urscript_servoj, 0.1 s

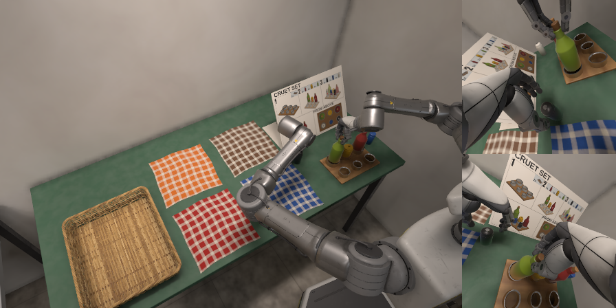R joints 73 49 -56 106 -127 94 -103, 623 -115 178, -3 1 -100, 98 -20 -3, 13, tips 16 33 134, 25 62 135, 7 63 135, -11 58 131. L joints 62 37 -55 95 72 -62 0, 695 30 106, 0 0 -100, -45 89 0, 61, tips 12 -12 134, 25 -89 135, 7 -89 135, -11 -90 131. Torso joints 688. Base. Camera -28 629 1165, 59 -21 -78, -36 -93 -1
servoj([1.2665, 0.8539, -0.9785, 1.8491, -2.2182, 1.6351, -1.8043]) # right
rq_move(222) # right
set_thumb([0.016, 0.033, 0.134]) # right
set_index([0.025, 0.062, 0.135]) # right
set_middle([0.007, 0.063, 0.135]) # right
set_ring([-0.011, 0.058, 0.131]) # right
servoj([1.0844, 0.6511, -0.9586, 1.6589, 1.2521, -1.0824, 0.0079]) # left
rq_move(105) # left
set_thumb([0.012, -0.012, 0.134]) # left
set_index([0.025, -0.089, 0.135]) # left
set_middle([0.007, -0.089, 0.135]) # left
set_ring([-0.011, -0.090, 0.131]) # left
set_torso([0.688])
set_base([0.000, 0.000, 0.0000])

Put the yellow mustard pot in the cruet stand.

servoj([1.2677, 0.8543, -0.9813, 1.8541, -2.2248, 1.6378, -1.8014]) # right
rq_move(254) # right
set_thumb([0.009, 0.052, 0.128]) # right
set_index([0.024, 0.052, 0.131]) # right
set_middle([0.006, 0.055, 0.131]) # right
set_thumb([0.013, -0.011, 0.134]) # left
set_index([0.025, -0.090, 0.135]) # left
set_ring([-0.011, -0.089, 0.131]) # left
set_base([0.000, 0.000, -0.0001])
